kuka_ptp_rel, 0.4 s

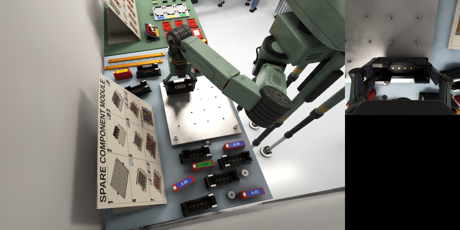R joints -60 112 74 119 65 97 28, 615 -17 926, 0 8 -100, 100 -1 0, 105. Torso joints 577. Base. Camera 734 491 1596, -8 -48 -87, -98 19 -2

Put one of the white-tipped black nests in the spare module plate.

PTP_REL {A1 -0.14, A2 -0.71, A3 1.32, A4 1.05, A5 1.14, A6 -1.08, A7 -0.84}
GRIP(95.9)
